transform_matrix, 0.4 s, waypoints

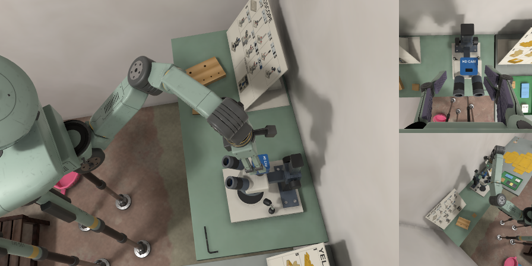R 678 -329 368, 25 -11 -96, -37 -93 1, 79. Base. Camera 460 -617 1295, 11 41 -90, 88 -46 -10
matrix: 0.893 -0.372 0.253 0.678 -0.356 -0.928 -0.107 -0.329 0.275 0.006 -0.961 0.368; gripper: 0.079
base: 0.000 0.000 0.000

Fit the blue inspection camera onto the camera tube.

matrix: 0.893 -0.372 0.253 0.670 -0.356 -0.928 -0.107 -0.261 0.275 0.006 -0.961 0.393; gripper: 0.120
